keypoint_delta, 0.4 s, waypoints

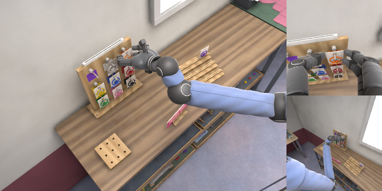R -102 774 720, -57 46 68, 81 17 56, 53, tips 0 -39 177, 15 38 178, -15 36 178. Base. Camera 1069, -4 83 55, 100 5 0

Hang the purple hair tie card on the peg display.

R506499492497499497504501502t500499500i500499500m500503500 B500501500
